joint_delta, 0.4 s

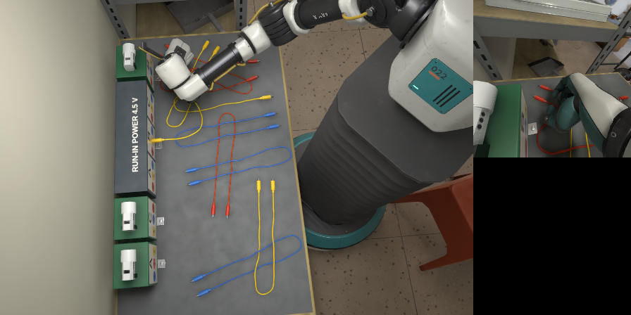R joints 0 39 74 1 -100 159, 260 -647 55, 16 -42 -89, -94 -35 0, 8, tips 17 30 106, 18 64 108, 6 43 74, -10 40 66, -21 39 60. Torso joints 418. Base. Camera 554 -40 1094, -20 -20 -96, -71 70 0

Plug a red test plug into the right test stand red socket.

R511496431496546522501t500500500i499500500m500500500r500500500l500500500 B500500500
